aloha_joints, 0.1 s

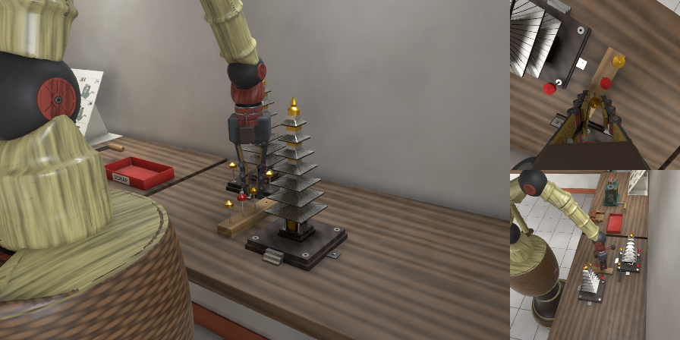R joints -6 16 43 92 0 28 156, 545 52 78, 1 0 -100, -49 87 0, 20. Torso joints 253. Base. Camera -257 -604 514, 73 59 -35, 61 -79 -5
[-0.098, 0.276, 0.751, 1.608, 0.008, 0.494, 2.726, 0.15, 0.253, 0.000, 0.000, 0.000]

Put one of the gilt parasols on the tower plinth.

[-0.098, 0.270, 0.748, 1.612, 0.008, 0.501, 2.726, 0.00, 0.253, 0.000, 0.000, 0.000]
